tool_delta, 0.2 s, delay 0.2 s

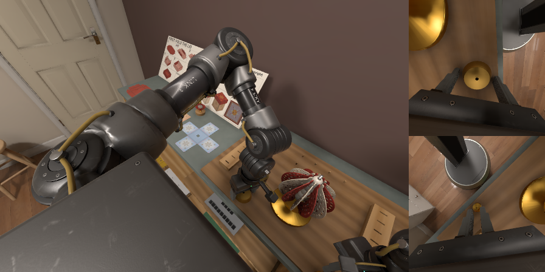R 315 514 17, -20 98 -3, -17 0 99, 16. L 145 569 249, 0 100 0, -94 0 -33, 76. Base. Camera 594, 0 72 69, 100 0 0

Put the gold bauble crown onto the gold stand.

R500499502501501497500 L500500500 B500500500
